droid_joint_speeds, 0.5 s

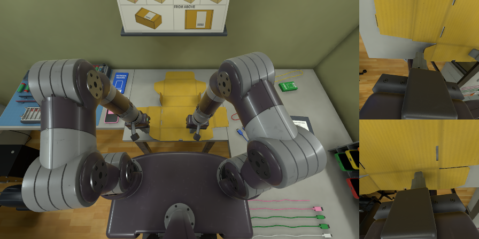R joints -20 4 61 103 50 12 -30, 306 -61 815, 1 18 -98, 1 -98 -17, 0. L joints 5 -11 67 107 36 21 -39, 293 162 847, 0 -22 -98, 1 -98 22, 0. Torso joints 677. Base. Head 0 63. Camera 2 2 1533, 45 0 -89, 0 -100 0

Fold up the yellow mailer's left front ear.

[0.01, 0.01, -0.01, 0.00, -0.01, 0.01, 0.01, 1.00, -0.82, 0.43, -0.53, 0.26, -0.37, -0.39, 1.13, 1.00, 0.000, 0.000, 0.000, 0.000, 0.00, 0.00]
